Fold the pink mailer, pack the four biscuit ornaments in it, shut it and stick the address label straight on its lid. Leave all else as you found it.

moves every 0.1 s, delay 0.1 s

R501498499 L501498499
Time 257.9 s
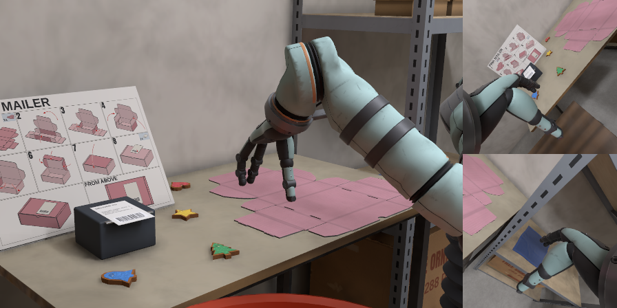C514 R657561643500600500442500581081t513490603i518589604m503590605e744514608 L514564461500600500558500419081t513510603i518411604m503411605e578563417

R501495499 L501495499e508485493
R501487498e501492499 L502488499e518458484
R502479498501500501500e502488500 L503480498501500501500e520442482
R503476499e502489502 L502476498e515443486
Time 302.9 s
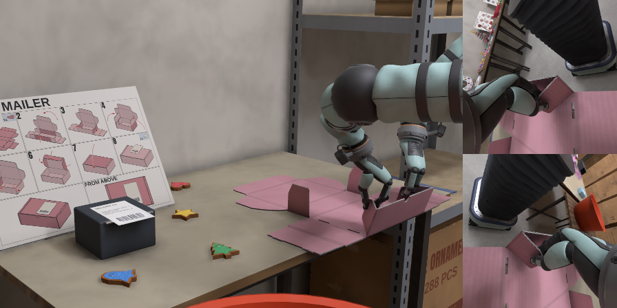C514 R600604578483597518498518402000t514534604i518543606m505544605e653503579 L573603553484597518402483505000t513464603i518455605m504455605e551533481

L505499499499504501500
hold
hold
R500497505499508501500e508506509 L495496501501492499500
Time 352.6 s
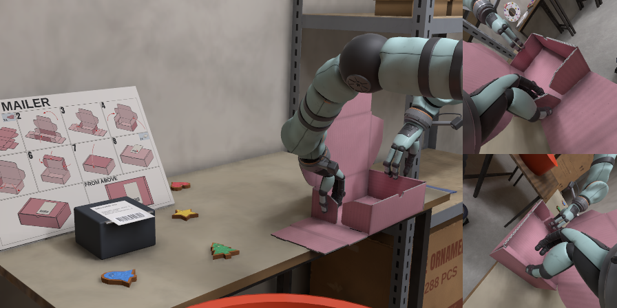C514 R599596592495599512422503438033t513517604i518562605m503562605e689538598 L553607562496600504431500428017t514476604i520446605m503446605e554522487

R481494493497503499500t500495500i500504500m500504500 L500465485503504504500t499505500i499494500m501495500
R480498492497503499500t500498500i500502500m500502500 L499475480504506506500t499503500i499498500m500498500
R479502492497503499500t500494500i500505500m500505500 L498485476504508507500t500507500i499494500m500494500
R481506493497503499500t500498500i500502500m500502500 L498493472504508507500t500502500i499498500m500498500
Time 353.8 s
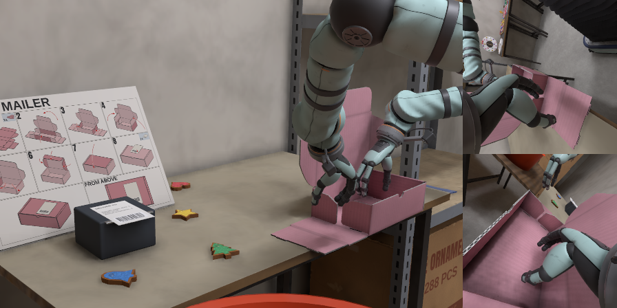C514 R583605587500600500416500446059t512503605i518576605m503575605e672545591 L547594531470591530412487454048t512491604i518430605m503430605e544502455

L492514477504508507500t500507500i500494500m500493500
L491515477505508508500t500502500i500498500m500498500
L489518474506509509500t500506500i500494500m500494500
L489518473506509509500
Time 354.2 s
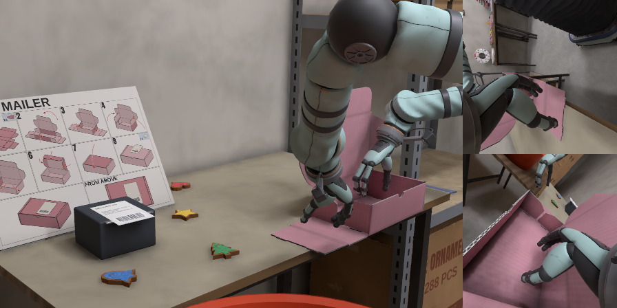C514 R583605587500600500416500446060t512503605i518576605m503575605e672545591 L543601521464584541409479463058t512496604i518426606m503425605e542507445

L493511483504505506500
L498503494501502503500m500499500
hold
hold
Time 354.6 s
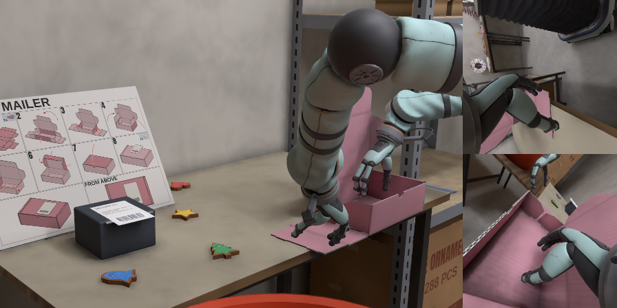C514 R583605586500600500416500446060t512503605i518576605m503575605e672545591 L539605515461579548409473469066t512500604i518422606m503421605e541512437

hold
hold
R502498499
R503497499 L503499500
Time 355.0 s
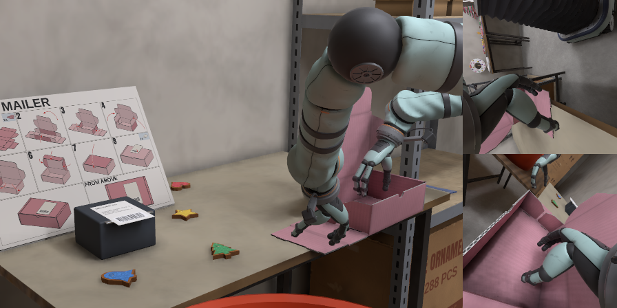C514 R583605587500600500416500446060t512503605i518576605m503575605e672545591 L540605515461579547409473469066t512500604i518421606m503421605e541512437

hold
L502498501
L501498500
hold
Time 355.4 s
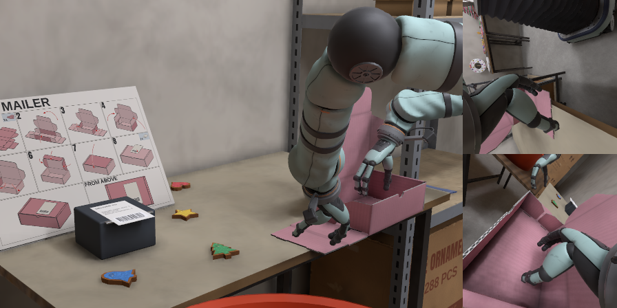C514 R583604587500600500416500446060t512503605i518576605m503575605e672545592 L540605515461579547409473469066t512500604i518421606m503421605e541512438

R501502499 L503502499501500501500
R502513501500498500500 L509511498502498504500
R503522503500496500500 L513519498502498507500
R503519501 L510519499502499507500
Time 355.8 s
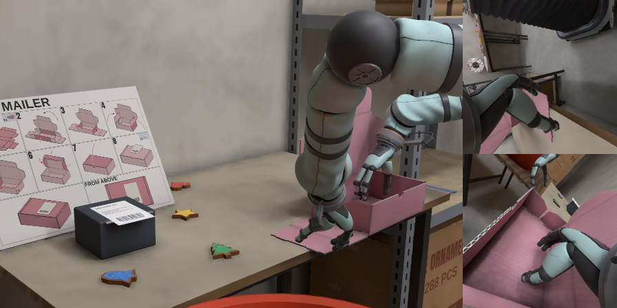C514 R584609587501600500417500444060t512503605i518576605m503575605e672547591 L542609515457576548411470467066t512500604i518421606m503421605e541512439

R502513500 L505518499502500506500
R501510500 L503517499502501506500
R502509500 L501514501502501505500
R502509500m500502501 L495508505
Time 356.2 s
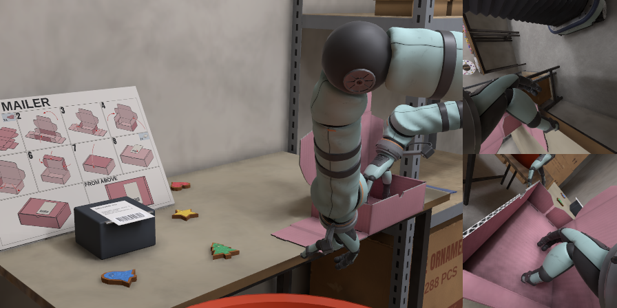C514 R584613587500600500418500443060t512503604i518575605m503574605e670551589 L544617515450570551414463466066t512500604i518421606m503421605e540516444

L491502510
Rt501501500 L490500512
Rm500503501 L491496511
Ri499500500 L495487507501501499500
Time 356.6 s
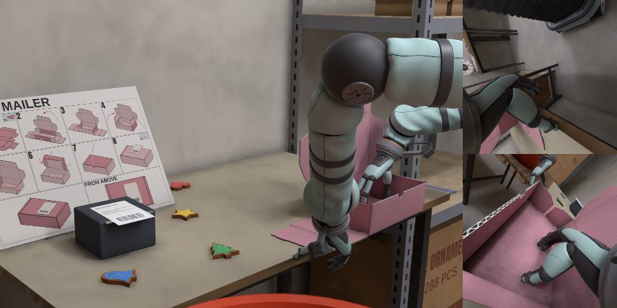C514 R584613587499600500418499443060t512502604i518575605m504574605e670552588 L540619518450570551414462466066t512500604i518421606m503421605e540520446

L499479503502501498500
Rm500504501 L500476501503502497500
L501475502503502496500
Rt501502501m500504502 L502473505505503493500
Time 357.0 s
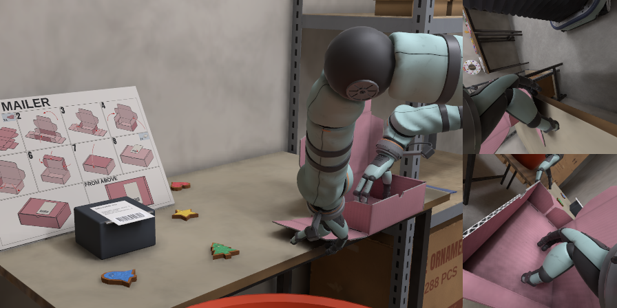C514 R584613587499600500418499443060t512502604i518575605m504574605e670552588 L540610520453570554412466467066t512500604i518421606m504421605e540518441

L503471508507503489500
Rm500505502 L506471509509501486500
L508474512509499484500
L509479514507497483500
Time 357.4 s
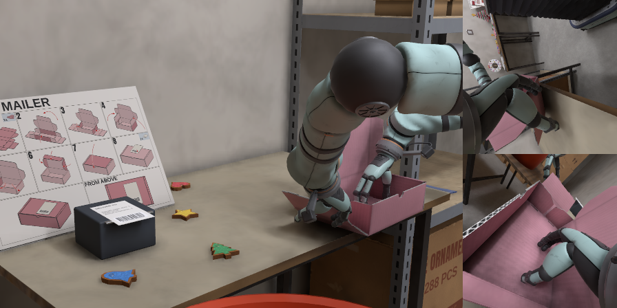C514 R584613587499600500418500443060t513502605i517575605m504574605e670552588 L542598523467570563407486467066t512500604i518421606m504421605e541521431

Rm499506502 L510484516505496482500t500499500
L510487517501495483500t500494501i500503501m499502500
Rt501503500m499507502 L509489518496495483500t501486501i500508501m500504500
L509490519493495484500t501476498i499515500m500508499
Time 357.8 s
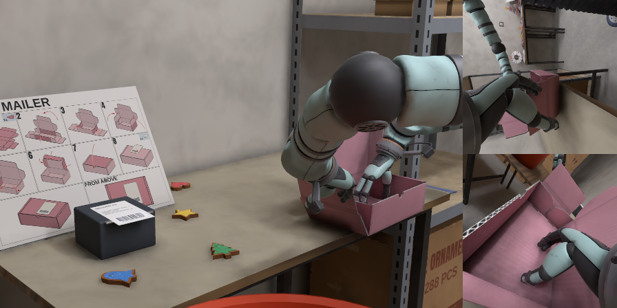C514 R584613587499600500418500443060t513502605i517575605m504574605e670552588 L547592530482575564409512460061t512497605i518423606m504423605e541525431

L510490519491494485500t501475497i499516499m500508499
Rm499508502 L509491519489494486500t500507499i500498499m500501500
L509492519488494487500t499514501i501494500m499500501
L511493519488494487500t499517501i501491500m499496501
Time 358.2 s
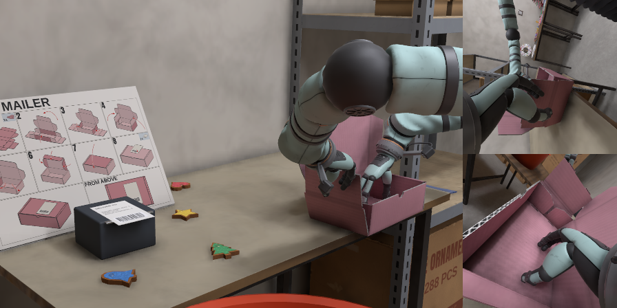C514 R584613587499600500418499443059t513503605i517575605m504574605e670552588 L550589536494585553416524451031t513477604i517436606m504431605e540522441

L512494520488494488500t500505500i500499500m499501501
Rm499508501 L513497520490495491500t500504500i500498500m500497500
Rm499509501 L514501520492496494500
L514504519494496497500m500496500
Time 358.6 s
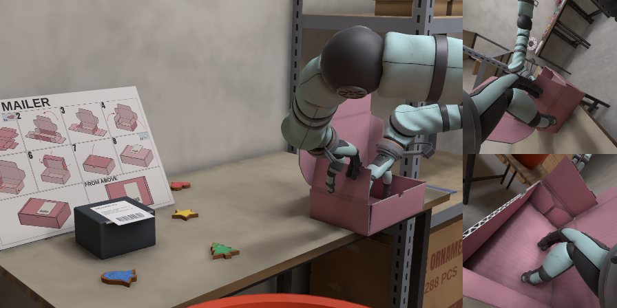C514 R584613587499600500418499443059t513503604i517575605m504575605e670552588 L557587545507593536426529439052t513493605i518428606m503429606e541519453

L514507518495497500500m500497500
L514510517496498503500
L514514516496499505500i500497499m500500499
L513518513495499505500
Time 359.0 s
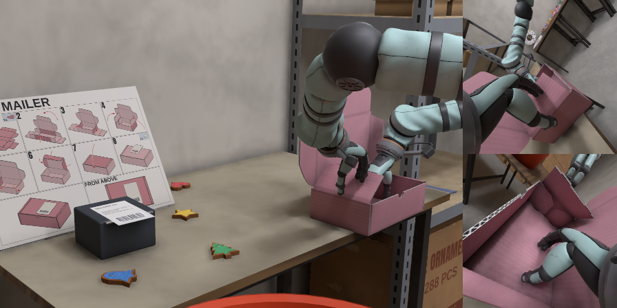C514 R584613587499600500418499443059t513503604i517575605m504575605e670552588 L562590552506595530429525434054t512494605i518430606m503426606e543518463

Rm499509502 L510517510495499505500m500501500
L505509505i500496500
Rm498509502 Li500497500
hold
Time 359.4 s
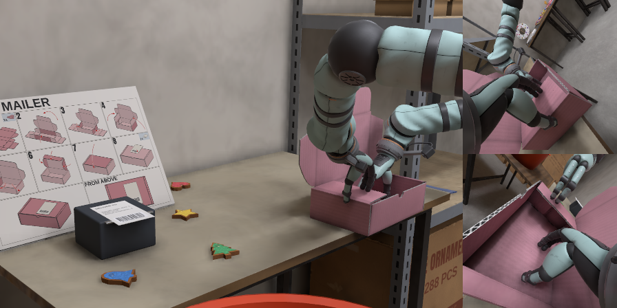C514 R584613588499600500418499443059t513504604i517575605m504575605e670552588 L567597556500597524428516432055t512494605i518427605m503426605e546517472

Rt501501500
L499502501499500501500t500502500i500497500m500499500
Rm498510501 L499510501498499502500
L499517502497499502500t500499500i500502501m500502500
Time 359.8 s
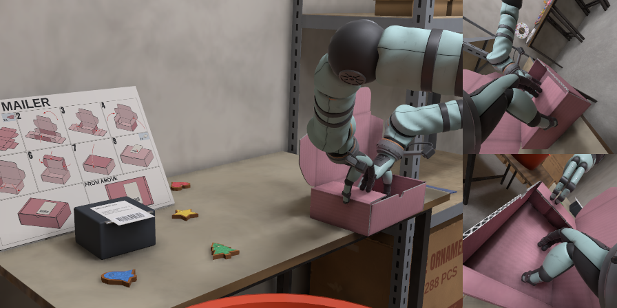C514 R584613587499600500418499443059t513504604i517575605m503575605e670552588 L566597556499597523428515432057t512495605i518424605m503426605e546517472

L499518501496499503500t501492500i500508501m500503500
L498515499496499505500t501481498i500515499m500507499
Rt501500500 L499512499495499505500t502471494i500521497m500510498
L499509499495499505500t501483497i500514498m500506499
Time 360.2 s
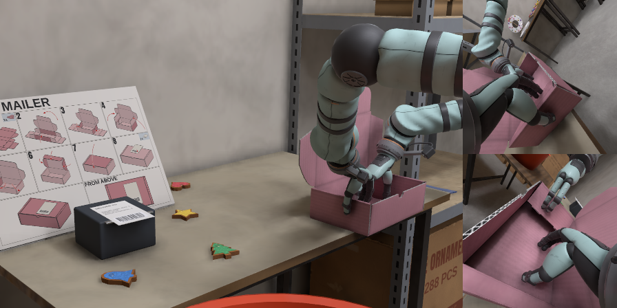C514 R584613587499600500418499443059t512504604i517575605m503576605e670552588 L566605556493598517429507430041t513485604i518431605m503431605e548518476

Rm499510501 L499506500495499505500t502481495i500516497m500509499
L500506500495499505500t502480495i499514498m500509499
L501504501496499504500i499513498m500508499
L502503502497499503500t503481495m500506500
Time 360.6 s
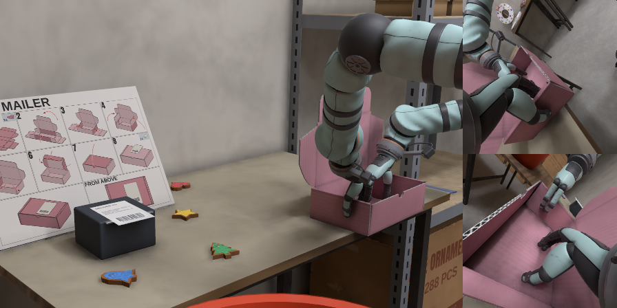C514 R584613587499600500418499443059t512503604i517575605m503575605e670552588 L565607555485598510430497429022t512477603i517444604m503442603e551515482

Rt502500501 L501503502498500502500t503486496i500505498m500502500
L500503502498500501500t503484495
L500504501499500500500t503483495
L499504501t503479492i500509497m500502499
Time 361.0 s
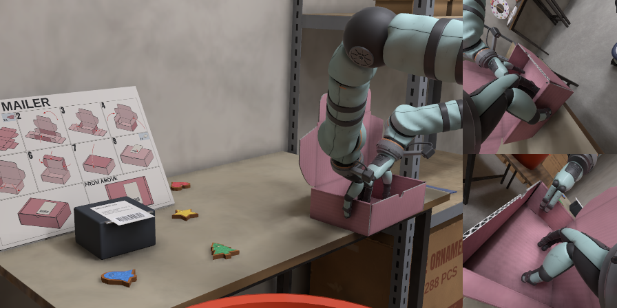C514 R584613587499600500418499443059t512503605i517575605m503575605e670552588 L565608555482598507431493428019t512476603i517445604m503445603e553512485

Lt504477492i500512497m500504499
Rm499511501 L499503501501500499500t504473490i500516496m500508498
Lt504473489i499517495m500509498
L499504500t504471488i499518494m501510497
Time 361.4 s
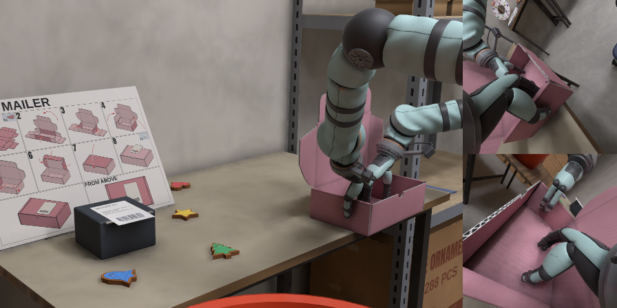C514 R584613587499600500418500443059t512504605i517575605m503576605e670552588 L564607554483598508431494428017t513475603i518445604m503445604e553513484

L499504500500501499500t504470487
Rt502499500 Lt504469486
R501510499 L499504500501500499500t505469485i499518493m500510496
L499504500501500498500
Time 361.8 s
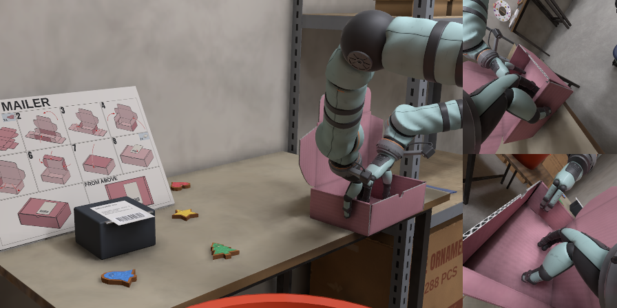C514 R584613587499600500418500443059t512504605i517575605m503576605e670552588 L564607554484598509430495429016t513475603i518446604m504446604e552514483

Rm499510501 L499504499503501496500t505468484i498520492m500511495
Rt502498499 L498504499505502495500
L498504499505502494500t505467483i500521491m501511495
L498503500506501494500
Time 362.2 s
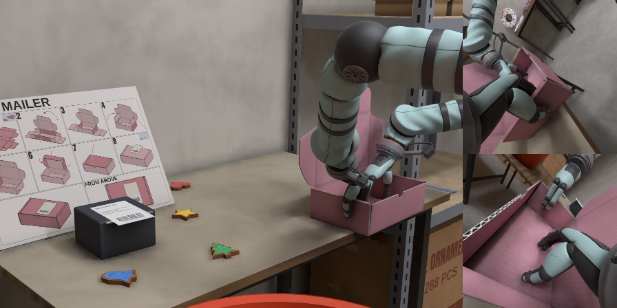C514 R584613587499600500418499443060t512503604i517575605m503576605e670552588 L564608554490598515429503430012t512472602i515448604m503448603e549517478

L499503500506501493500
Ri501500500 L501502500506502493500t505468482i493517492m500508498
Rt502500501m499511502 L501502499506502494500
L500502500506502494500i494518491
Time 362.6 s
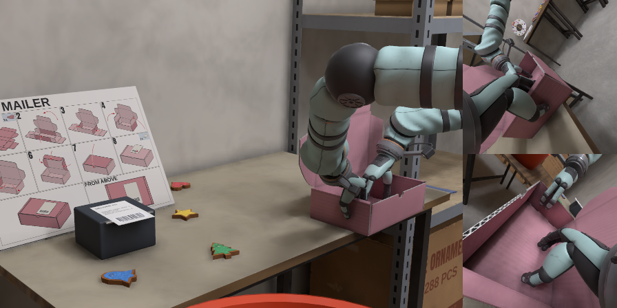C514 R584613587499600500418499443060t513502604i518575605m503575605e670552588 L563608553499597523429516432003t513468601i521452603m504452602e545525471

Ri500501500 Li497520490m500510495
L501502502
Rt503500500 Lt507471483i499521489m500512494
Rm500512501
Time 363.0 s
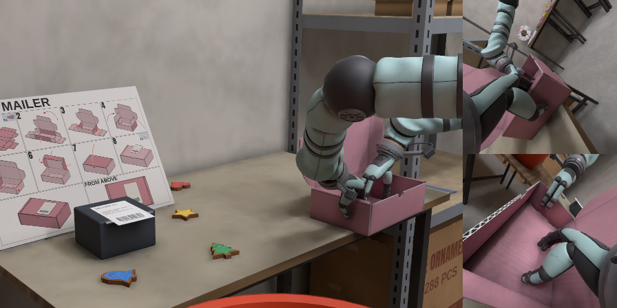C514 R584613587499600500418499443060t512503604i518576605m503575605e670552588 L563608553503596527428522434003t512467601i518451604m503451603e544529468

hold
hold
Rm500512501 L501503503497499503500t507472485i499520490
Rt503500501 L502504504493498507500t506474486i499519491m503511494
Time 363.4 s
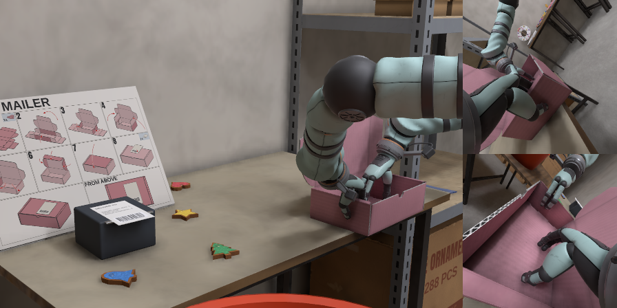C514 R584613587499600500418499443060t513503604i518576605m503575605e670552588 L563608553503596527428521433003t512467601i518451604m501451603e544529468

L502506504491498509500t506475487i499518491
Rm500512501 L502507504490498509500t506476487i501516492
L502509504490498509500t506476488i500515493m500509495
Rt502499500i500499500m500506501 L501510503490498509500t504474486i499517492m500506498
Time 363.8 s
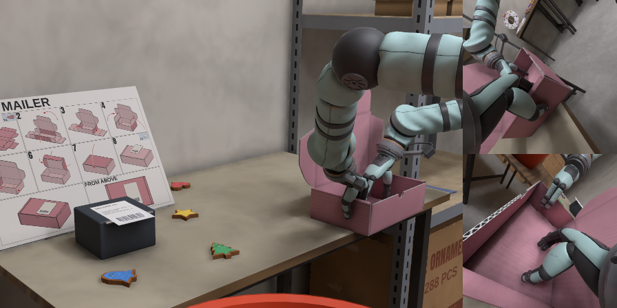C514 R584613587499600500418499443060t512504605i518576605m503576605e670552588 L563608553489598514429502430003t512468602i517453603m504452602e548520476

Rt501505500i500495500m500499500 L501510502491498509500i501516493
Rt501512499i500490500m500495499 L500511502491497509500
Rt501517499i500489500m500494500 L501512501490497509500
Rt501514500i500494500m500496500 L501512501489498509500t504473487i495513494
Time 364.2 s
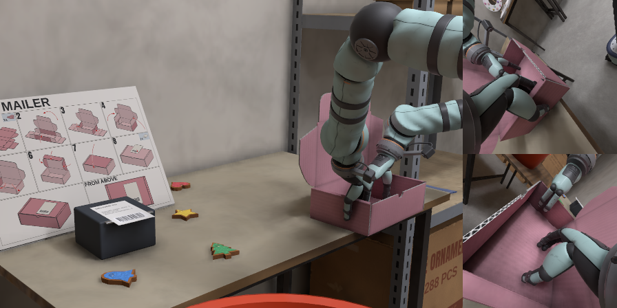C514 R584613587499600500418500443057t512504605i518573605m503574605e670552588 L563609554476597501433484428004t513470602i522454603m504453602e556511488

Rt501509500i500496500m500499500 L500513500489498509500
Rt501505500i500498500 L499513500491499508500
Rt501503500i500499500m500501500 L498511499494500505500
Rt501502500i500500501
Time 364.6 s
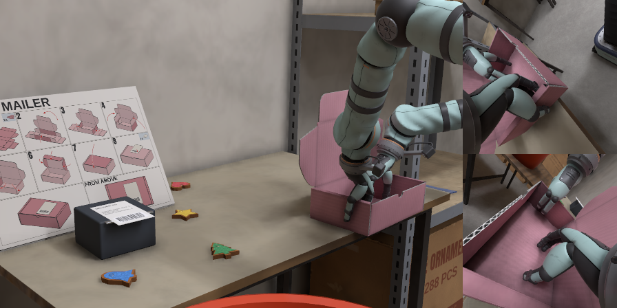C514 R584613587500600500418500443054t512506604i518573605m503573605e669552588 L564611554464593488438467429005t512472603i521455603m504454602e568506499

Rt501501500i500501500 L498510499498500501500
Rt501500500m501502500
R501507500t501499500i500502500e500499500 L498509499
R502493498m500502501 L498508499
